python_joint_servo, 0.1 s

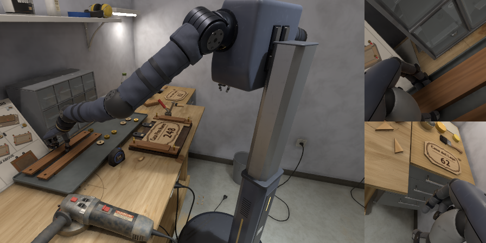R joints 39 85 -74 105 57 -23 27, 453 -430 162, 0 0 -100, 98 20 0, 18, tips 15 24 125, 15 69 126, 6 44 74, -9 40 66, -21 39 60. L joints 23 45 -22 50 33 -38 32, 550 594 43, 0 0 -100, -82 -57 0, 38, tips 15 -20 124, 24 -73 126, 7 -73 125, -10 -41 58, -21 -40 53. Torso joints 940. Base. Camera -380 701 586, 66 -60 -45, -66 -75 4
right.servo_j([0.688, 1.478, -1.291, 1.828, 0.988, -0.400, 0.470])
right.gripper.move(0.018)
right.move_thumb(0.015, 0.024, 0.125)
right.move_index(0.015, 0.069, 0.126)
right.move_middle(0.006, 0.044, 0.074)
right.move_ring(-0.009, 0.040, 0.066)
right.move_little(-0.021, 0.039, 0.060)
left.servo_j([0.403, 0.790, -0.381, 0.881, 0.575, -0.657, 0.553])
left.gripper.move(0.038)
left.move_thumb(0.015, -0.020, 0.124)
left.move_index(0.024, -0.073, 0.126)
left.move_middle(0.007, -0.073, 0.125)
left.move_ring(-0.010, -0.041, 0.058)
left.move_little(-0.021, -0.040, 0.053)
torso.move(0.940)
base.move(0.000, 0.000, 0.000)

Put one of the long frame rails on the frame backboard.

right.servo_j([0.688, 1.479, -1.291, 1.828, 0.988, -0.398, 0.470])
right.move_thumb(0.015, 0.025, 0.125)
right.move_middle(0.006, 0.044, 0.075)
right.move_little(-0.021, 0.039, 0.059)
left.servo_j([0.388, 0.813, -0.371, 0.935, 0.576, -0.692, 0.571])
left.gripper.move(0.023)
left.move_thumb(0.018, -0.048, 0.116)
left.move_index(0.023, -0.058, 0.122)
left.move_middle(0.006, -0.058, 0.120)
left.move_ring(-0.010, -0.041, 0.057)
left.move_little(-0.021, -0.041, 0.051)
